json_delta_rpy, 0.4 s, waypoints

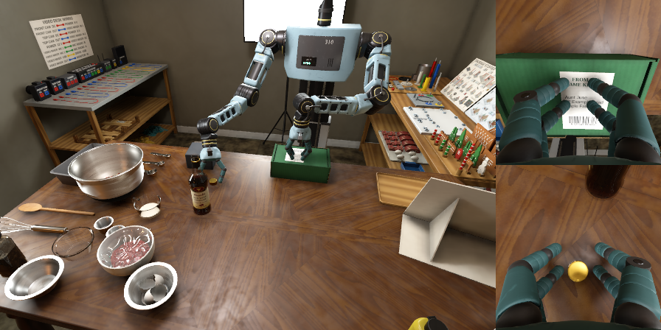R 635 -331 916, 49 23 -84, 43 -90 1, 44, tips 18 -30 131, 19 30 131, -19 30 131, -19 -30 131. L 457 -17 984, 4 0 -100, 9 -100 0, 24, tips 19 20 131, 19 -20 131, -19 -20 131, -19 20 131. Base. Camera 1423 58 1581, -79 -24 -56, -29 96 -1

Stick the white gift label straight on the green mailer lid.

{"right": {"position": {"x": 2.3, "y": -0.3, "z": -1.5}, "rotation": {"roll": 0.0, "pitch": 0.1, "yaw": 0.0}, "grip": 0.17, "thumb": {"thumb_x": 0.0, "thumb_y": 13.0, "thumb_z": 0.1}, "index": {"index_x": 0.0, "index_y": -12.0, "index_z": 0.0}, "middle": {"middle_x": 0.0, "middle_y": -12.0, "middle_z": 0.0}, "ring": {"ring_x": 0.0, "ring_y": 12.4, "ring_z": 0.1}}, "left": {"position": {"x": -12.2, "y": 10.7, "z": 18.8}, "rotation": {"roll": -0.2, "pitch": -2.0, "yaw": -2.4}, "grip": 0.90, "thumb": {"thumb_x": 0.0, "thumb_y": 44.4, "thumb_z": -3.1}, "index": {"index_x": 0.0, "index_y": -45.8, "index_z": -3.3}, "middle": {"middle_x": 0.0, "middle_y": -47.4, "middle_z": -3.4}, "ring": {"ring_x": 0.0, "ring_y": 45.3, "ring_z": -3.3}}, "base": {"forward": -0.2, "left": 0.0, "turn_left": 0.0}}
